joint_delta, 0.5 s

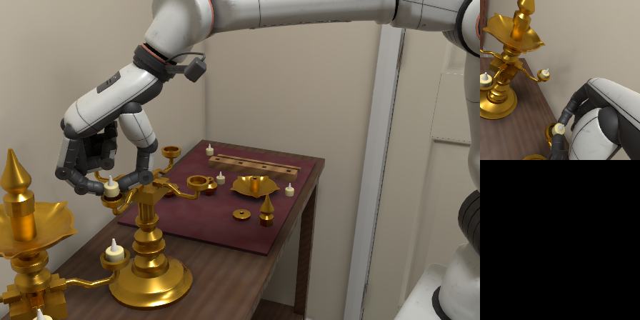R joints -35 11 85 -3 59 -37, 549 410 971, -2 -1 -100, 63 77 -2, 6, tips 25 46 155, 26 84 156, 9 62 98, -14 58 88, -30 56 79. Torso joints 306. Base. Camera -2 868 1345, 52 -75 -42, -82 -58 2

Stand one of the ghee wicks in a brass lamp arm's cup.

R500500513508484501498t500501500i501498500m500500500r500500500l500500501 B500500500
